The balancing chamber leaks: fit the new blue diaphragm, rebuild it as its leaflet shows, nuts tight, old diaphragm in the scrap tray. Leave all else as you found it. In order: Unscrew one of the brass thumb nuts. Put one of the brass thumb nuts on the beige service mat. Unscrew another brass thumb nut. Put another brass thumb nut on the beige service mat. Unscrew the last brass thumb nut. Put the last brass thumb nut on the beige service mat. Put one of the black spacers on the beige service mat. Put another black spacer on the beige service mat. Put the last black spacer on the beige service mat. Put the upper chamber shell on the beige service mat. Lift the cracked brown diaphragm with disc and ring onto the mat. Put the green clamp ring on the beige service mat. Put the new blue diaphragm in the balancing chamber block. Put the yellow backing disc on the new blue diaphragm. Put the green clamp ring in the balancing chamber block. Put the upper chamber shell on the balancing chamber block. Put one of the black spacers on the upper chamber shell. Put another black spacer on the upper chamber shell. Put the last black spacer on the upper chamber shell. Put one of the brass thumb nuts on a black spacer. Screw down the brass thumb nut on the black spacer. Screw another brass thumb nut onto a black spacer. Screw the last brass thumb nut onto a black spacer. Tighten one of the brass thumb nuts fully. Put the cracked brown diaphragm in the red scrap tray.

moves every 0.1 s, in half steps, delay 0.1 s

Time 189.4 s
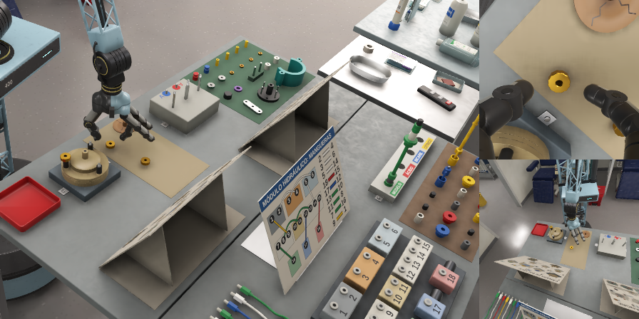C542 R448798585500600500598500521056t500459676i530622659m500538678r470625657e400628616

R499528496t500505500m500495500
R501532496
R500528500t500505500m500495500
R500516500t500505500m500495500
R498506500t500505500m500496500
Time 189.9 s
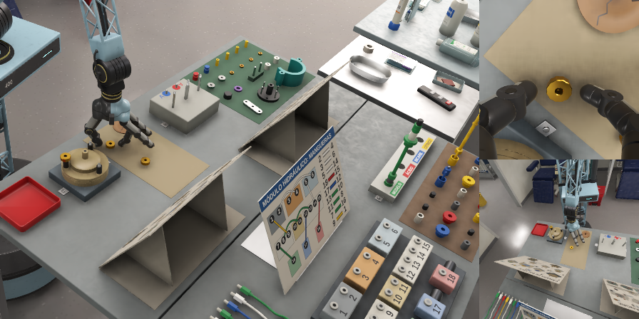C542 R448805584500600500598500520046t500464676i530621660m500533678r470625657e406631613

R498500500500500500500t500505500m500496500
Rt500505500m500496500
Rt500505500m500496500
Rt500505500m500496500
Rt500505500m500496500
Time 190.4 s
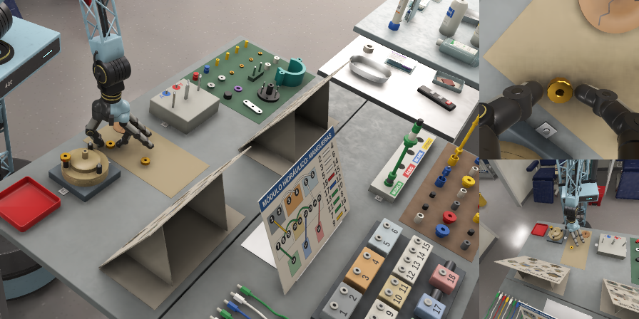C542 R448805584500600500598500520033t500471676i530621660m500527678r470625657e406632613

Rt500505500m500496500
Rt500505500m500496500
Rt500502499m500496499
Rt500509497i500500499m500485495r500496503
Rt500516494i500496503m500475490r500493506
R500496500t500518493i500493505m500472488r500493506
